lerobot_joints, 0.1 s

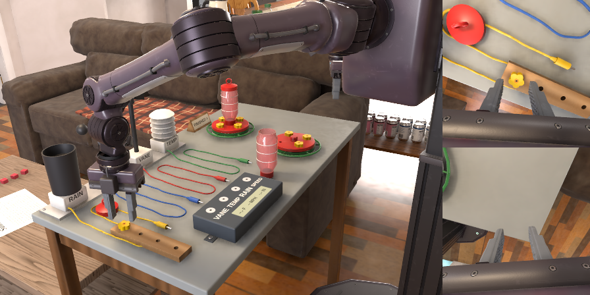R joints 104 75 -115 123 -78 -3 104, 365 -313 122, 0 0 -100, 54 -84 0, 38. L joints 101 79 -127 79 -65 7 31, 410 554 51, 0 0 -100, -87 -50 0, 39. Torso joints 710. Base. Camera -325 987 577, 63 -66 -41, -73 -68 -4
{"right_j1.pos": 104.0, "right_j2.pos": 75.0, "right_j3.pos": -115.2, "right_j4.pos": 123.4, "right_j5.pos": -78.4, "right_j6.pos": -3.4, "right_j7.pos": 104.5, "right_grip.pos": 34, "left_j1.pos": 101.1, "left_j2.pos": 78.5, "left_j3.pos": -126.8, "left_j4.pos": 79.0, "left_j5.pos": -64.6, "left_j6.pos": 6.8, "left_j7.pos": 31.3, "left_grip.pos": 36, "t1.pos": 710.2, "forward.pos": 0.0, "left.pos": 0.0, "turn_left.pos": 0.0}

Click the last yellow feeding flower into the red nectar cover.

{"right_j1.pos": 104.1, "right_j2.pos": 75.0, "right_j3.pos": -115.2, "right_j4.pos": 123.4, "right_j5.pos": -78.4, "right_j6.pos": -3.4, "right_j7.pos": 104.5, "right_grip.pos": 34, "left_j1.pos": 101.1, "left_j2.pos": 78.5, "left_j3.pos": -126.7, "left_j4.pos": 79.2, "left_j5.pos": -64.6, "left_j6.pos": 6.7, "left_j7.pos": 31.6, "left_grip.pos": 36, "t1.pos": 710.2, "forward.pos": 0.0, "left.pos": 0.0, "turn_left.pos": 0.0}
